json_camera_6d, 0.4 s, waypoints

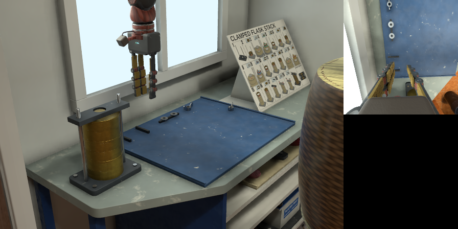R -78 -74 1243, 2 93 38, 75 24 -62, 39. Base. Camera 568, -3 -92 -38
{"arm": {"position": [-0.078, -0.074, 1.243], "rotation": [0.665, -0.294, 0.686, 0.746, 0.238, -0.622], "gripper": 0.039}, "base": [0.000, 0.000, 0.000]}

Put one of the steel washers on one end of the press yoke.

{"arm": {"position": [-0.027, -0.033, 1.380], "rotation": [0.665, -0.305, 0.681, 0.746, 0.245, -0.619], "gripper": 0.039}, "base": [0.000, 0.000, 0.000]}
